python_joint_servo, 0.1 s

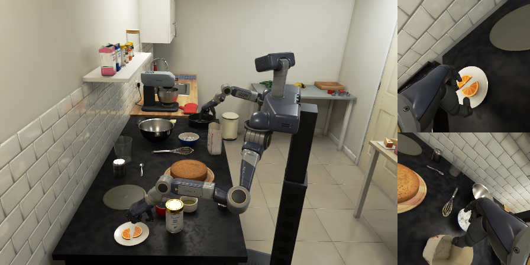R joints 81 85 -76 106 83 -68 9, 471 -327 252, 0 1 -100, 97 26 0, 50, tips 15 2 124, 15 91 125, 6 44 74, -10 40 66, -22 39 59. L joints 80 57 -77 75 47 -56 14, 516 515 60, 0 -1 -100, -94 -35 0, 28, tips 16 -17 107, 16 -77 107, 6 -44 74, -10 -40 66, -21 -39 60. Torso joints 694. Base. Camera -27 1431 948, 27 -88 -40, -95 -31 3
right.servo_j([1.422, 1.478, -1.326, 1.850, 1.455, -1.190, 0.161])
right.gripper.move(0.050)
right.move_thumb(0.015, 0.002, 0.124)
right.move_index(0.015, 0.091, 0.125)
right.move_middle(0.006, 0.044, 0.074)
right.move_ring(-0.010, 0.040, 0.066)
right.move_little(-0.022, 0.039, 0.059)
left.servo_j([1.392, 0.988, -1.346, 1.310, 0.813, -0.979, 0.241])
left.gripper.move(0.028)
left.move_thumb(0.016, -0.017, 0.107)
left.move_index(0.016, -0.077, 0.107)
left.move_middle(0.006, -0.044, 0.074)
left.move_ring(-0.010, -0.040, 0.066)
left.move_little(-0.021, -0.039, 0.060)
torso.move(0.694)
base.move(0.000, 0.000, 0.000)

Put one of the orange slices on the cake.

right.servo_j([1.422, 1.479, -1.325, 1.850, 1.456, -1.191, 0.161])
right.move_thumb(0.015, 0.003, 0.124)
right.move_index(0.015, 0.092, 0.125)
right.move_little(-0.021, 0.039, 0.059)
left.servo_j([1.391, 0.987, -1.342, 1.298, 0.812, -0.967, 0.240])
left.move_index(0.016, -0.077, 0.108)
left.move_ring(-0.010, -0.040, 0.067)
